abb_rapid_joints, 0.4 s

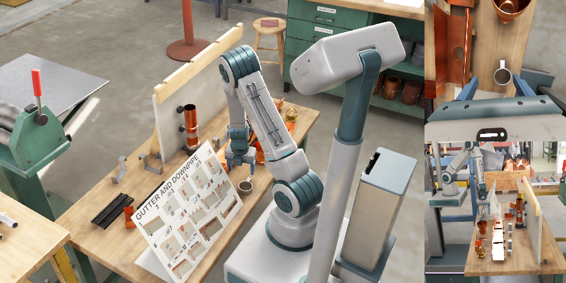R joints 18 38 -17 130 30 8 14, 387 -237 99, 4 -15 -99, -96 -27 0, 78. Torso joints 517. Base. Camera -221 768 1211, 46 -62 -64, -82 -57 -4
MoveAbsJ [17.6,37.9,-17.1,129.7,30.1,8.1,13.8], vmax, fine, tool0;
g_MoveTo 78.5;
Set_torso [517.5];
Set_base [0.0,0.0,0.0];

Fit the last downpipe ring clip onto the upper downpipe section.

MoveAbsJ [25.6,42.1,-9.0,132.3,32.1,0.3,12.9], vmax, fine, tool0;
